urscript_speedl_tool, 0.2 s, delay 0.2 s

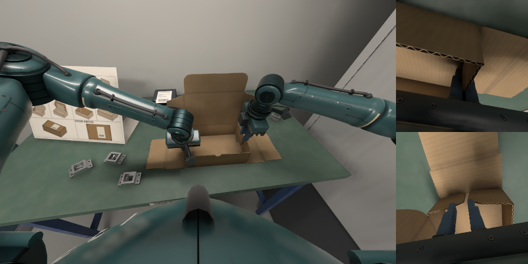R 181 375 350, -2 99 15, 9 15 -98, 22. L -52 424 327, -4 94 35, -100 0 -10, 2. Base. Head 0 46. Camera 447, 0 72 70, 100 0 0

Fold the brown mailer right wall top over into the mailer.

speedl(in_tool([0.026, 0.008, -0.074, -0.20, -0.06, 0.71]), a=5) # right
rq_move(254) # right
speedl(in_tool([0.000, 0.000, 0.000, 0.00, 0.00, 0.00]), a=5) # left
rq_move(255) # left
set_base([0.000, 0.000, 0.00])
set_head([0.00, 0.00])
